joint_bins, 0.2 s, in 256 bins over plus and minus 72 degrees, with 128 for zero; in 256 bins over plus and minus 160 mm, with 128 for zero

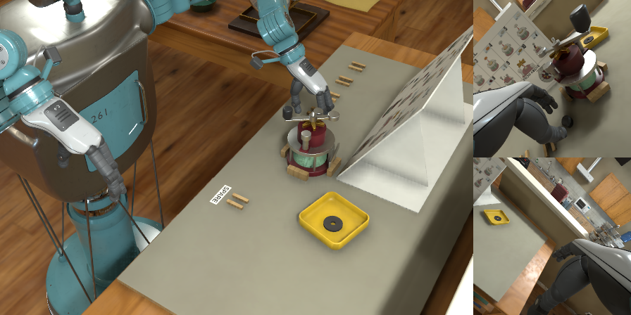R joints 141 69 -82 118 -85 99 -130, 433 -305 316, 0 0 -100, 100 0 0, 96, tips 15 -12 123, 21 106 124, 4 106 125. L joints 113 72 -105 126 58 -64 63, 506 296 61, 0 -1 -100, -100 0 0, 40, tips 15 -19 125, 24 -74 126, 7 -74 126. Torso joints 221. Base. Camera 993 -702 944, -42 60 -68, 83 55 -3

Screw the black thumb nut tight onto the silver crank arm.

129 127 129 127 129 129 128 255 128 128 128 128 128 128 128 128 128 133 126 119 129 125 131 133 106 128 128 128 128 128 128 128 128 128 125 128 128 128
